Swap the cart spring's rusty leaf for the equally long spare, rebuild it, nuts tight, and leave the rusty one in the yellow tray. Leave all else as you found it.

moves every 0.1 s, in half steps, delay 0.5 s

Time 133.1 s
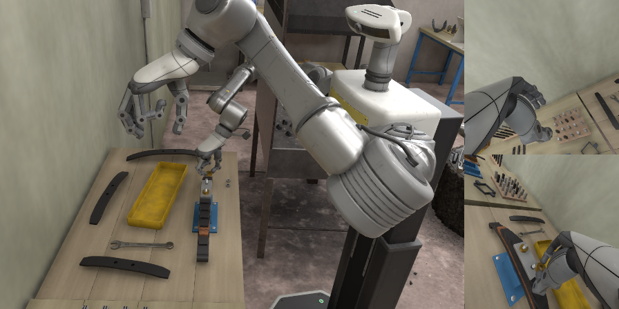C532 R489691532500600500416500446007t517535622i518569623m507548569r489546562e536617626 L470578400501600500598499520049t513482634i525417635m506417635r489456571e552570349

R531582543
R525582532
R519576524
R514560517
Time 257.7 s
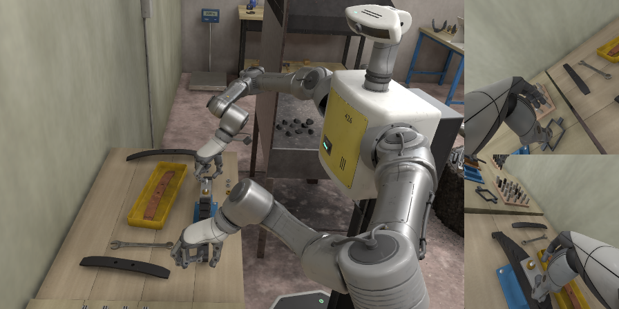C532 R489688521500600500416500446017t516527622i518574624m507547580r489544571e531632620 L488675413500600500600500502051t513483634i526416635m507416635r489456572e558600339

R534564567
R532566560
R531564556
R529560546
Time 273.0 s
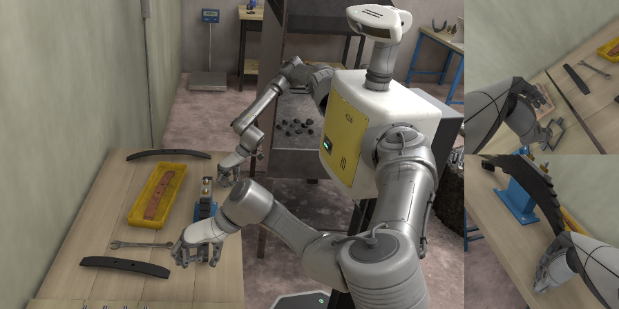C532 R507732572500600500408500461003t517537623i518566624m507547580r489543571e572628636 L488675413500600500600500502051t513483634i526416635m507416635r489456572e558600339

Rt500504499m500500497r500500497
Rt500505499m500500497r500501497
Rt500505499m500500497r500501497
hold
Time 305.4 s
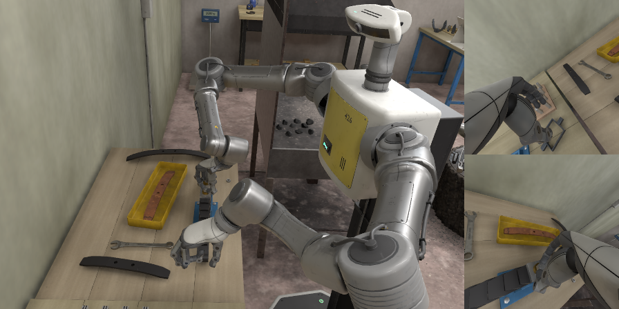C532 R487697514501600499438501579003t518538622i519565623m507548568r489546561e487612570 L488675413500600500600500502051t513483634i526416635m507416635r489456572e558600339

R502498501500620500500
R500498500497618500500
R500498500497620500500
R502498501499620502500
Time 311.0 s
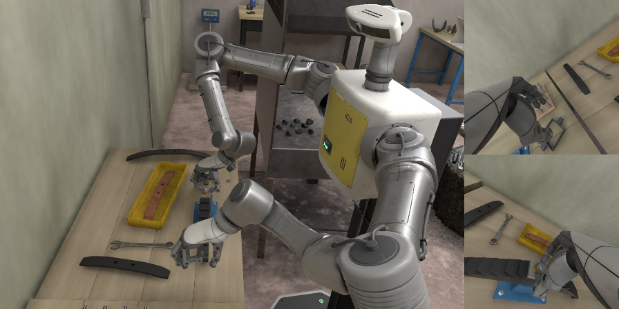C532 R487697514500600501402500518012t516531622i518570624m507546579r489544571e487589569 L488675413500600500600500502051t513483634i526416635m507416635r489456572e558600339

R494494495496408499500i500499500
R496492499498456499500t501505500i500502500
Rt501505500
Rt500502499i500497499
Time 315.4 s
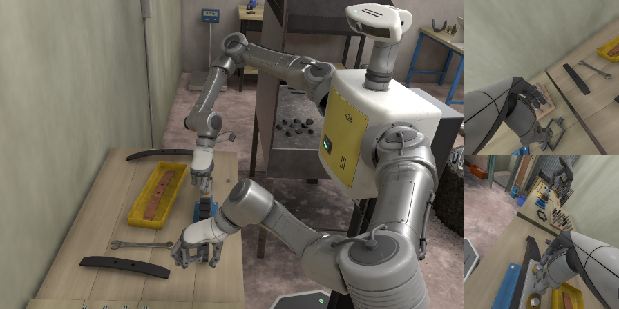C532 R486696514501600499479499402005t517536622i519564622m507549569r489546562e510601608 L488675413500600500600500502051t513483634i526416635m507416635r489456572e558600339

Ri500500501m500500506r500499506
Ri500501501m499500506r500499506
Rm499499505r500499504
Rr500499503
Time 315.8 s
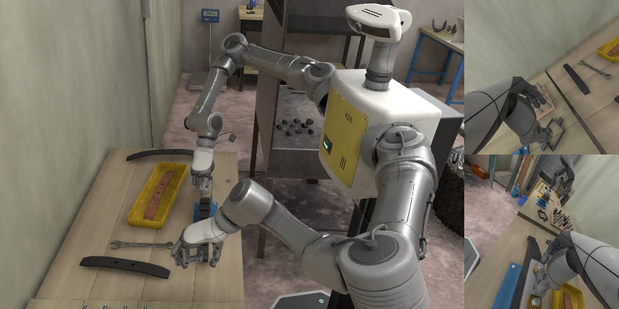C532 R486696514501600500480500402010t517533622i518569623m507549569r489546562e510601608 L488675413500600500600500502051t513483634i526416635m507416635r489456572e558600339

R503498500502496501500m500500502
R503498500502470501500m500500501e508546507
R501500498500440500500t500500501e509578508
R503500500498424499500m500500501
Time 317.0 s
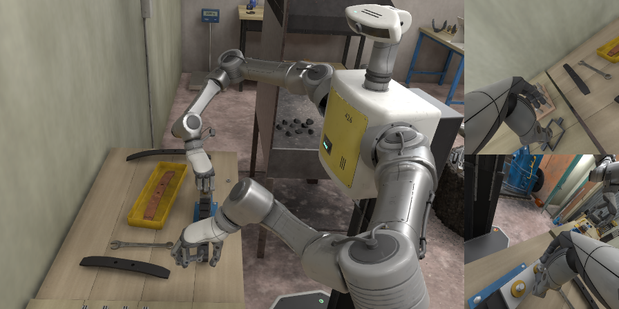C532 R486697514500600500554500416011t516531623i518570624m507547580r489543571e506616603 L488675413500600500600500502051t513483634i526416635m507416635r489456572e558601339

R502498501504426501500t501506500i500495500
R502498501504472501500t500501500i500495500
Rt500503499i500498499
R502500504502504501500t500507498i501493497m500500498r500500499
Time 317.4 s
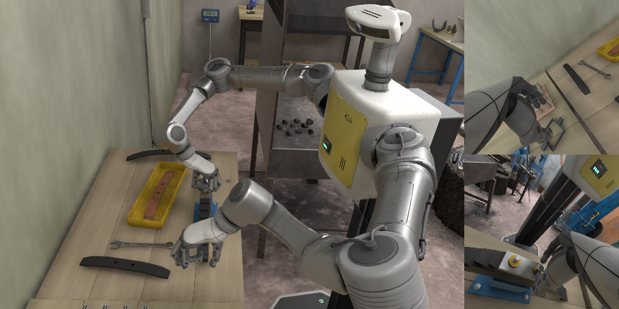C532 R487696513500600498599499487011t517532623i518570624m507547580r489543571e494618585 L488675413500600500600500502051t513483634i526416635m507416635r489456572e558601339

R500500503502544501500t501511496i502490495m500500496r500500497
R499500502500590500500t501513495i502488494
R500500503499612502500t501513495m500500497r500500497
R500500506499618502500t501513495m500500497r500500497
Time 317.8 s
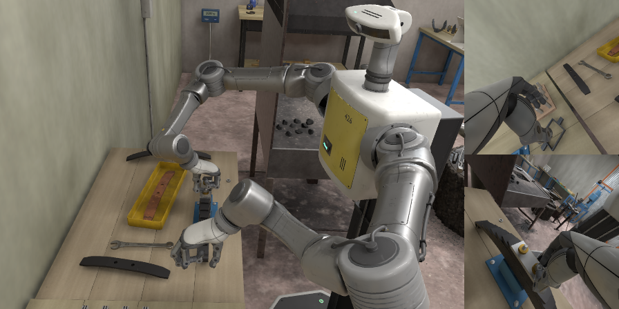C532 R487696513501600500591500541004t517537623i518567625m507547580r489543571e488616573 L488675412500600500600500502051t513483634i526416635m507416635r489456572e558601339

R501502508500620500500t501513495i502490496m500500497r500500497e554498590
R502502510498620499500t501514495i501492497m500500497r500500497
R504502511497620500500t501514495m500500497r500501497
R506504511499618502500t501513495m500500497r500501497
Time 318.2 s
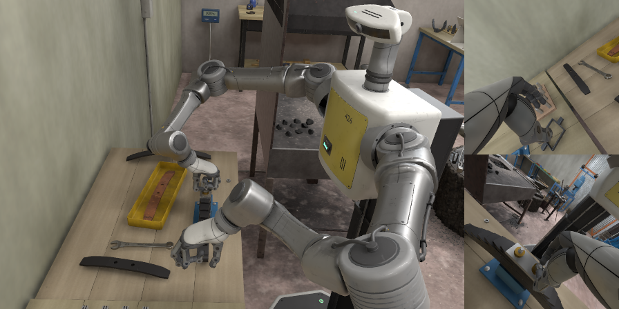C532 R487696513500600500599500510002t518538622i519565623m507547577r489543569e491618579 L488675412500600500600500502051t513483634i526416635m507416635r489456572e558601339

R508506509497606500500t501513495m500500497r500501497
R509504505497592500500t502514495m500500497r500501498e526452531
R509504502499580502500t501510497i501493498e499424502 Le496498502
R507504501497550500500t500503499i500498499m500500501r500500501e488440487
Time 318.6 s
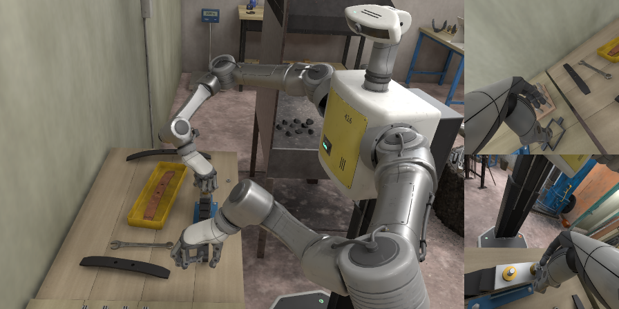C532 R485696512500600501572501431001t517537623i519563622m507547573r489543565e502617597 L488675412500600500600500502051t513483634i526416635m507416635r489456572e558601339

Rt500499500i500501500
hold
Rt500498501
Ri500502501
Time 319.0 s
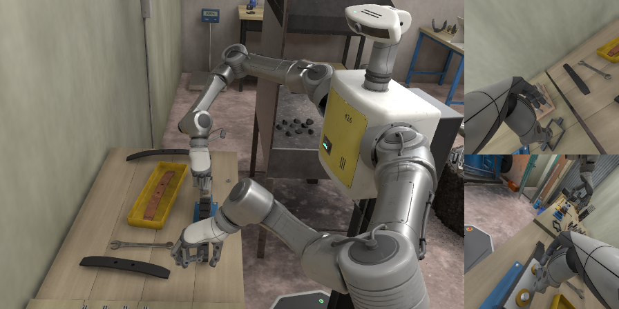C532 R485696514500600501503501400002t518538622i519564623m507547569r489545562e511609609 L488675413500600500600500502051t513483634i526416635m507416635r489456572e558601339

Rt499496501i499504501
Rt499493500i499507501m500500503r500499503
Rt499494500i499507501m500500506r500499505
Rt500497499i500503500m500500507r500499506
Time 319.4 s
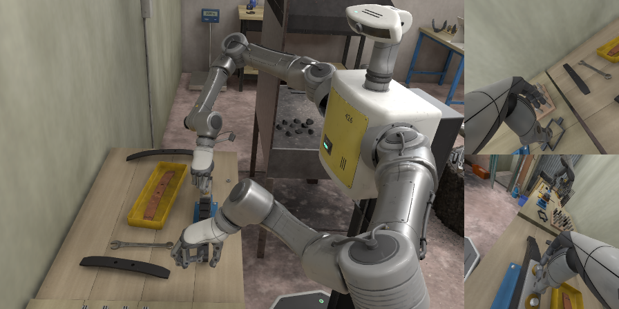C532 R486696514500600500481500402003t517537622i519564622m507547570r489545562e510601608 L488675413500600500600500502051t513483634i526416635m507416635r489456572e558600339

Rm500500506r500500505
Rt500501500i500499500m500500504r500500504
hold
R503498500
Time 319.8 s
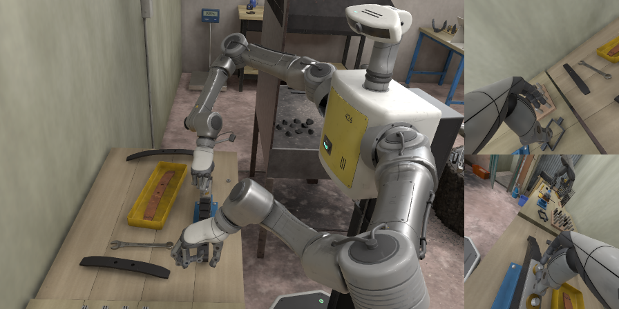C532 R486696514500600500481500402008t517533623i518568623m507547571r489544563e510601608 L488675413500600500600500502051t513483634i526416635m507416635r489456572e558600339

Rm500500501
R503498500502496501500
R503500500502468501500
R503498500500438500500e508572507
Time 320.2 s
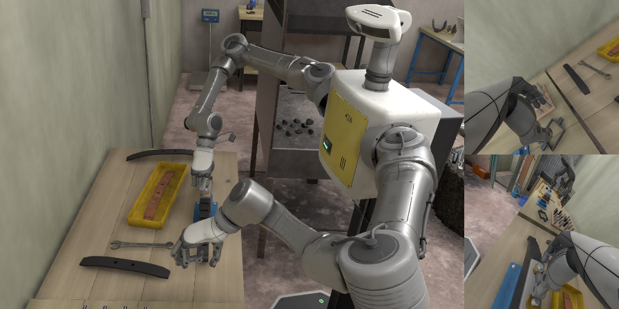C532 R486696514500600500481500402013t516530622i518571623m507547579r489544570e510601608 L488675413500600500600500502051t513483634i526416635m507416635r489456572e558600339

R501498498498422499500
R501498498500408500500
R501498496500398500500t500503500i500497500
R502498494500394500500t501505500i500495500
R504498495500410500500t501505500
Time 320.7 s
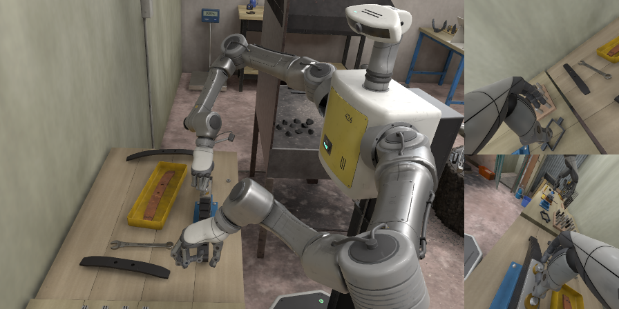C532 R486696514500600501491501400012t516531622i518571624m507547580r489544571e510603609 L488675413500600500600500502051t513483634i526416635m507416635r489456572e558600339

R503498497503450500500t501505500i501495500
R502498501t501505500i501495500
Rt500501500i501495500
Rt500504498i500496498
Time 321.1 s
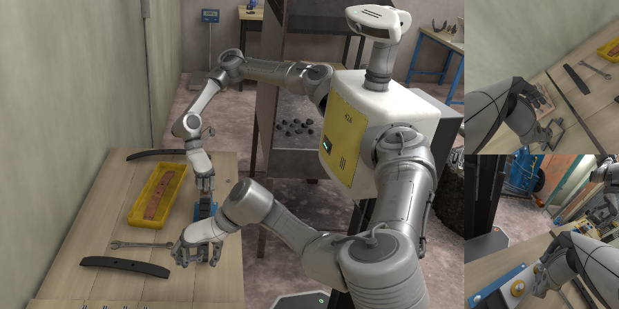C532 R486696514500600500554500416011t516531622i518571624m507547580r489544571e506615603 L488675413500600500600500502051t513483634i526416635m507416635r489456572e558600339

Rt502515494i503485492m500500498r500500498
R502500501500508500500t503526488i505476485m500500496r500500497
R502500501500530500500t504530485i506473482r500500497
R503500503500548500500t503529486m500500497r500500497
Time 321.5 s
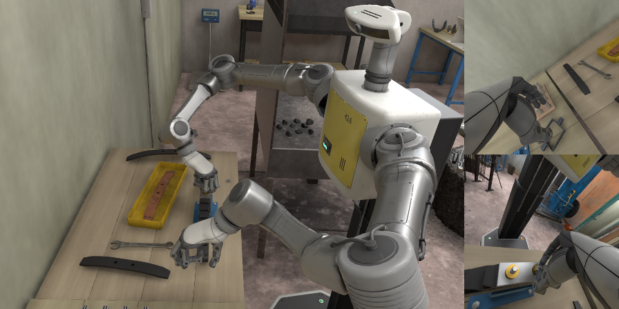C532 R486696513500600500583500445004t517536623i519566624m507547580r489544571e500617594 L488675413500600500600500502051t513483634i526416635m507416635r489456572e558600339

R502500504500556500500t504530485m500500497r500500497
R502500504499558502500t504530485m500500497r500500497
R502500504499558502500t504530485m500500497r500500497
R505500504500558500500t504530485m500500497r500501497
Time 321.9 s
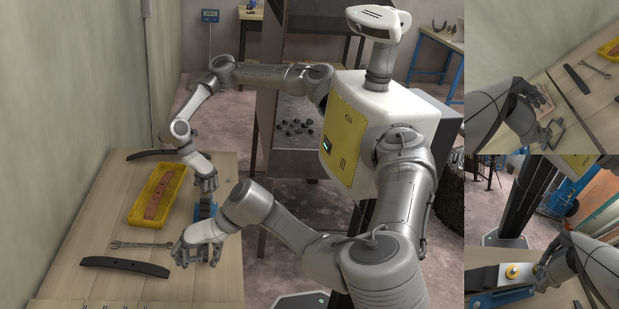C532 R486696513500600500582500443002t518537622i520564623m507547578r489544569e500617595 L488675413500600500600500502051t513483634i526416635m507416635r489456572e558600339

R505500504500558500500t504530484m500500497r500501497
R505500504498550499500t502519492i503483491m500500499r500500499
R505500504498528499500t500503499i500497499m500500501r500499501
R506500502500510500500t500499500i500501500m500500502r500499502
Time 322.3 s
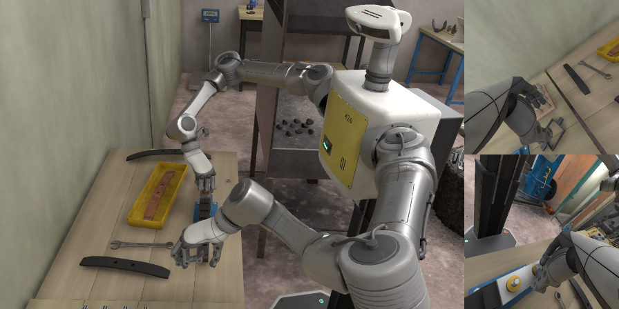C532 R486696513500600500555500417001t518538622i519564623m507547574r489544566e505616602 L488675413500600500600500502051t513483634i526416635m507416635r489456572e558600339

hold
Rt500499500i500501500
Rt500499500i500501500
Rt499495500i499504500
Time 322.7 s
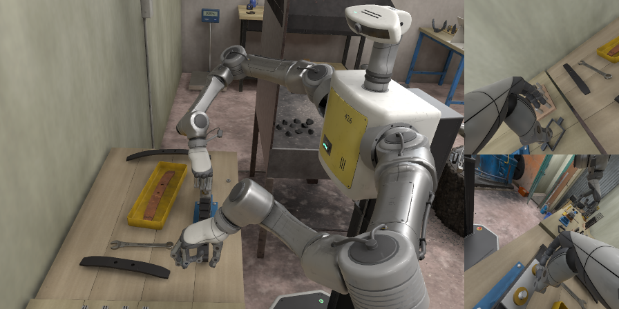C532 R486696513500600500519500402002t517537623i519564623m507547571r489545562e511612608 L488675413500600500600500502051t513483634i526416635m507416635r489456572e558600339

Rt499493500i499506500m500500503r500500503
Rt499495500i499507500m500500505r500500505
Rt500498500i500503500m500500506r500500505
Ri500500501r500500504
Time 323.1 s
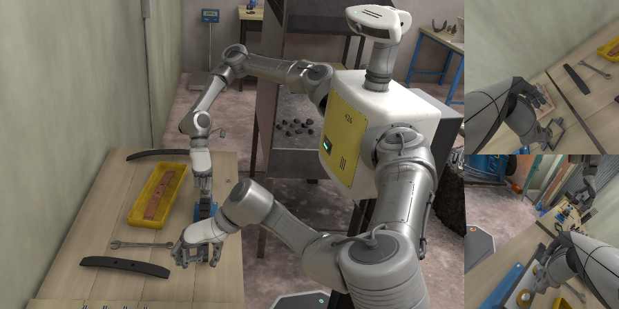C532 R486696514500600500515500401004t517536622i519565623m507547573r489544564e511611609 L488675413500600500600500502051t513483634i526416635m507416635r489456572e558600339

Rt500501500m500500503
Ri500499500
Rr500500501
hold
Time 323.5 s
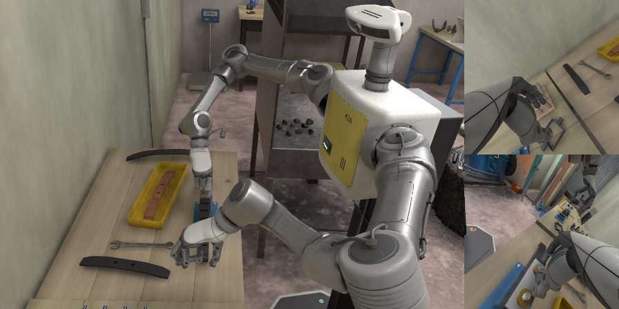C532 R486696514500600500514500401013t516530622i518572623m507547576r489543568e511611609 L488675413500600500600500502051t513483634i526416635m507416635r489456572e558600339

R501500498500486500500
R501500498500450500500
R501500498500420500500e460526454
R500500497500408500500
R501498496500406500500
R503498497500406500500
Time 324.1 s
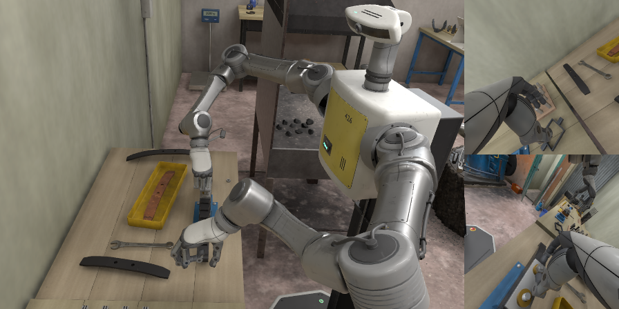C532 R486696514500600500514500401012t516531622i518571624m507547580r489543571e511611609 L488675413500600500600500502051t513483634i526416635m507416635r489456572e558600339

R504498498502406501500t501503500i500497500
R504498498503406500500t501505500i500495500
R504498498503420500500t501505500
R503498500503456500500t501505500i501495500
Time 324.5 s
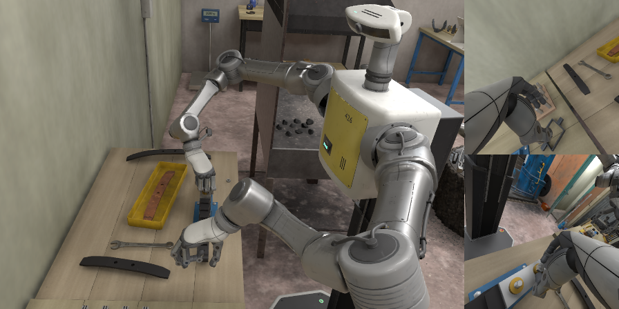C532 R486697514500600500560500420012t516531622i518571624m507547580r489543571e505616601 L488675413500600500600500502051t513483634i526416635m507416635r489456572e558600339

Rt501505500i501495500
Rt501505500i500499500
Rt501509497i501491496m500500499r500500499
Rt502519491i504481489m500500497r500500497
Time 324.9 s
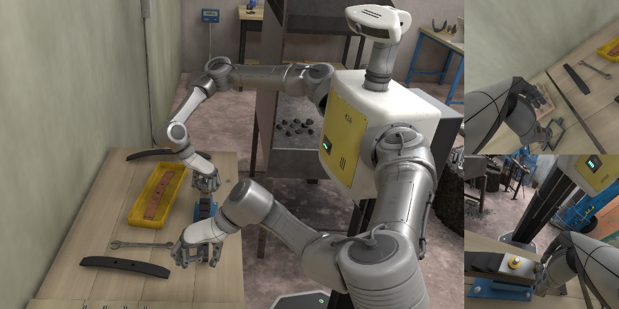C532 R486696513500600499597500477008t517533622i518569624m507547580r489543571e495618587 L488675413500600500600500502051t513483634i526416635m507416635r489456572e558600339

R502500501500510500500t503529484i506472481m500500496
R502500501500530500500t503529485i504472482r500500497
R502500504500548500500t503529485m500500497r500500497
R500500506499556502500t504530485m500500497r500500497
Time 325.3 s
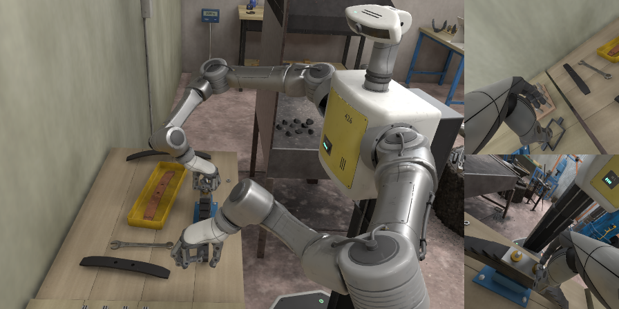C532 R486696513500600500600500497003t517537623i519566625m507547580r489543571e492617582 L488675413500600500600500502051t513483634i526416635m507416635r489456572e558600339

R502500504499556502500t504530485m500500497r500500497
R502502504500558500500t504530484m500500497r500501497
R500502506500558500500t504531484m500500497r500501497e528492543
R502502507500558500500t505532483i505475484m500500497r500501497
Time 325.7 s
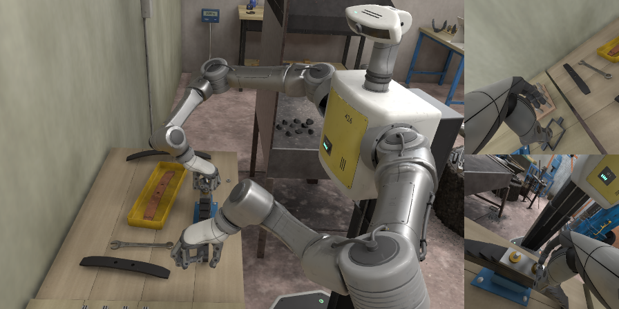C532 R486696513500600500599500487001t518538622i521564623m507547577r489543568e493618584 L488675412500600500600500502051t513483634i526416635m507416635r489456572e558600339

R503502508498550499500t503520491i503484491m500500499r500500499
R506502508498530499500t500503499i501497499m500500501r500499501
Rt500498500i500501500m500500502r500499502
hold
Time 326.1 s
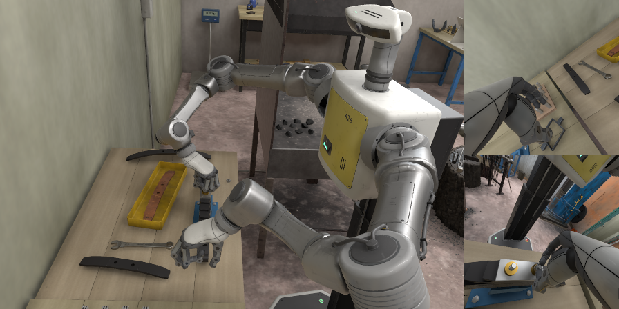C532 R486696512500600500586500449002t517537623i520563623m507547573r489544564e499618593 L488675413500600500600500502051t513483634i526416635m507416635r489456572e558600339

Rt500498500i499502500
Rt500498500i499502500
Rt499496500i499504500
Rt499494499i498507500m500500503r500500503
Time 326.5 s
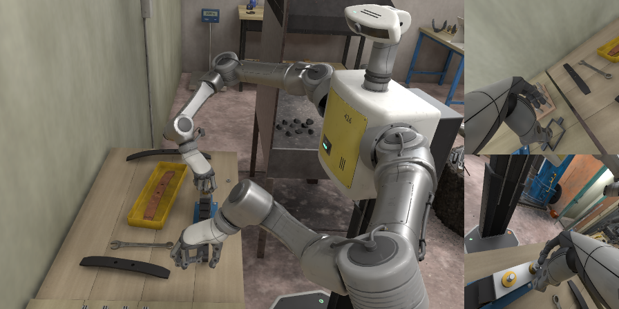C532 R485696512500600500565500424000t518539623i525564624m507547571r489544562e503616599 L488676412500600500600500502051t513483634i526416635m507416635r489456572e558600339

Ri497507501m500500505r500500505
Rt500498499i498504500m500500506r500500506
Rt500501500i499499501
Ri500498500m500500503
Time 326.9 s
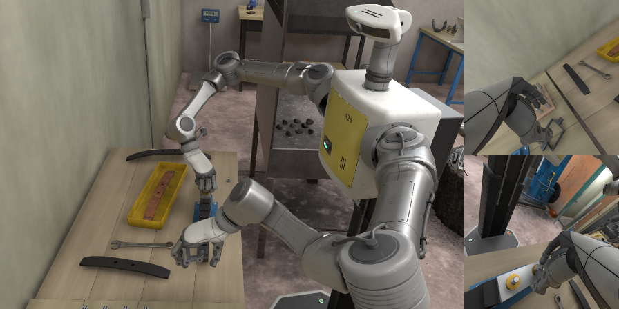C532 R486696513500600500564500423005t517535623i520565623m507547572r489544564e504616600 L488675413500600500600500502051t513483634i526416635m507416635r489456572e558600339

Rr500500501
Rr500500501
hold
R503500500500484500500
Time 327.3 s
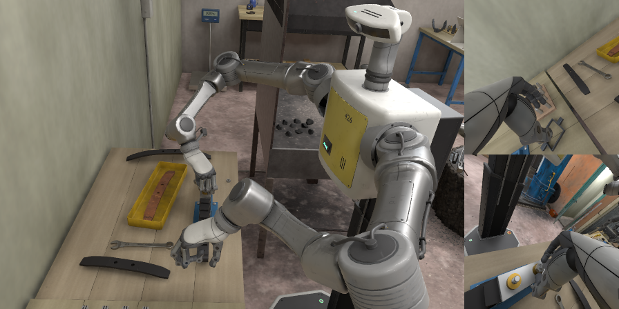C532 R486696513500600500564500423014t516530622i518573623m507547577r489543568e504616600 L488675413500600500600500502051t513483634i526416635m507416635r489456572e558600339

R503500500500448500500
R503500500500418500500t500503500i500497500
R503500497502406501500t501505500i501495500
R503498497502418501500t501505500
R504498498503454500500t501506500i501495500
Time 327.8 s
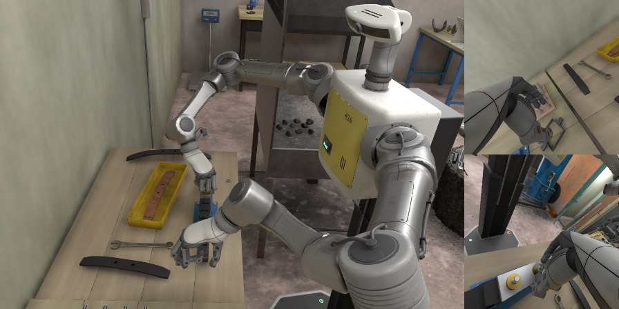C532 R486696513500600500565500424012t516531622i518571624m507546580r489543571e504616600 L488675413500600500600500502051t513483634i526416635m507416635r489456572e558600339

Rt501505500i499500500
R503498503t501502500
Rt501506498i501494498m500501499r500500499
Rm500500498r500500498
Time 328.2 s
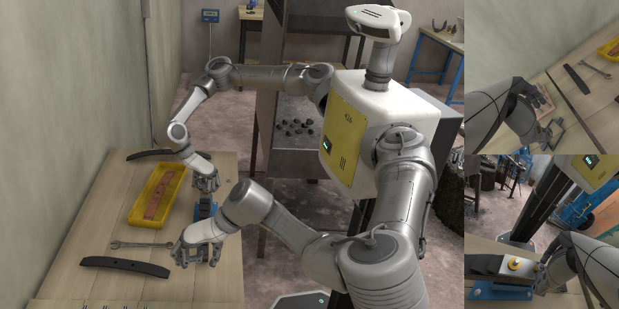C532 R486697513500600499596500472007t517534623i518568624m507546580r489543571e497618589 L488675413500600500600500502051t513483634i526416635m507416635r489456572e558600339

R503498500500508500500
R502498501500530500500t501506498i501494498m500500498r500500498
R500498503499550502500t501507497i501493497
R502500504499556502500t501508497i501492497m500500498r500501498
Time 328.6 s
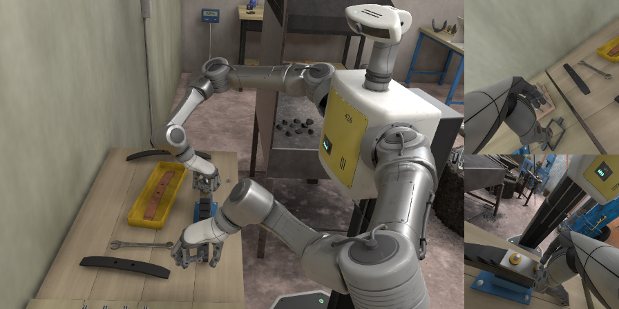C532 R486697513500600500599500484004t517537623i518568624m507547580r489543571e494617584 L488675413500600500600500502051t513483634i526416635m507416635r489456572e558600339

R500500503498556499500t501509497i501492496
R502500501498556499500
R500500503499556502500t501511497i501491496m500500499r500500499
R503500505499558502500t501512496i501490496
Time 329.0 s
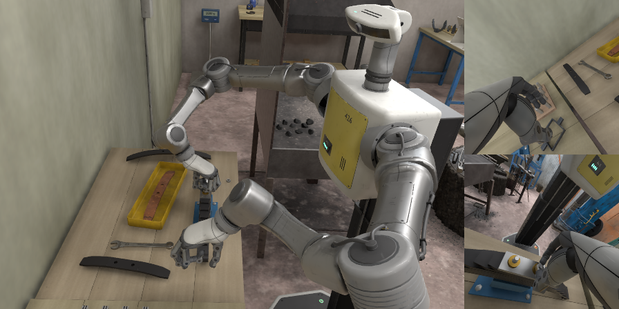C532 R486697513500600501595500470003t517537623i519566624m507547577r489544569e495618586 L488675413500600500600500502051t513483634i526416635m507416635r489456572e558600339

R505500507500548500500t501507498i501494498
R506500505498526499500t500501499i501500500
Rt500499500i500501500m500500501r500500501
Rt500498500i500502500
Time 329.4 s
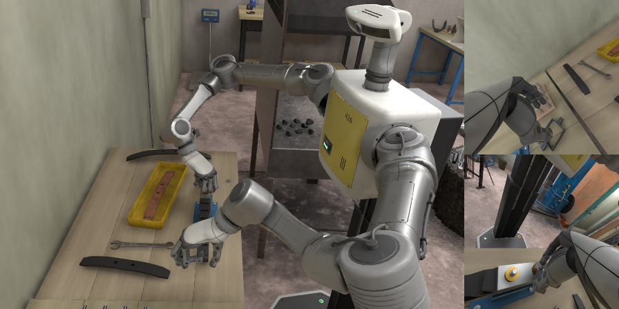C532 R486696513500600500575500434003t517537623i519565623m507547576r489544567e501618596 L488675413500600500600500502051t513483634i526416635m507416635r489456572e558600339

hold
Rt500499500i500501500
Rt499496500i499504500
Rt499495500i499505500
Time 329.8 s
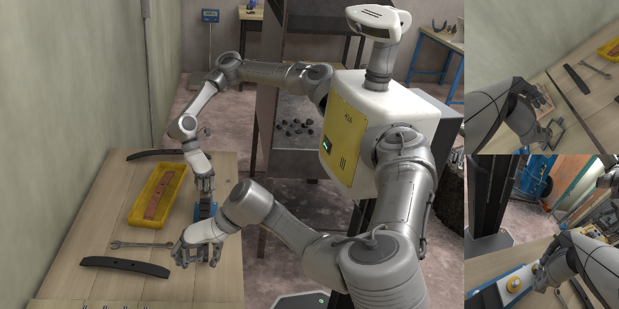C532 R485696513500600500555500416003t517537623i519565623m507547575r489544567e505616602 L488675413500600500600500502051t513483634i526416635m507416635r489456572e558600339

Rt499497500
Ri500501500m500500502r500500502
Ri500499500m500500503r500499503
hold
Rm499500502
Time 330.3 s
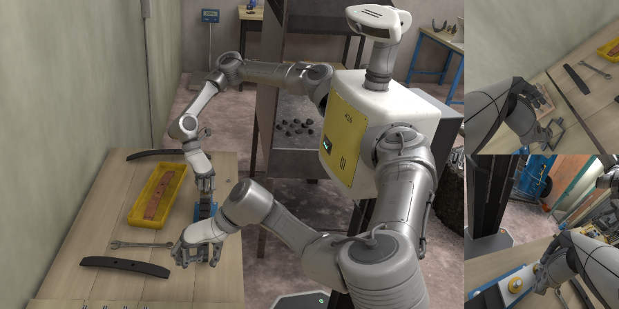C532 R486697514500600500554500416007t517534623i519568623m507547576r489544568e506616603 L488675413500600500600500502051t513483634i526416635m507416635r489456572e558600339

Rr500500501
hold
R503494500t500498499i500502500
R503486500
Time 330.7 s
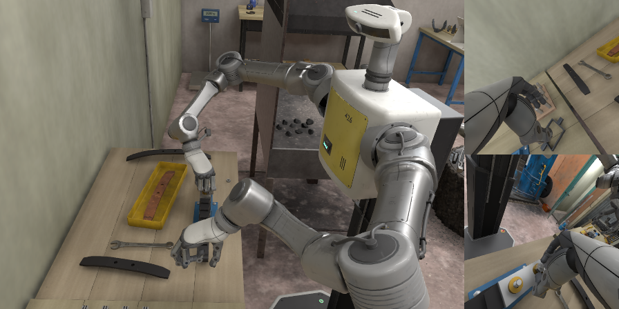C532 R486697514500600500554500416012t516531623i518571623m507547578r489544570e506617603 L488675413500600500600500502051t513483634i526416635m507416635r489456572e558600339

R503476503502498501500
R503466505502490501500t500499500
R506462511500478500500
R511470521498458499500e486486485
R512482532500436500500
R515492540500418500500
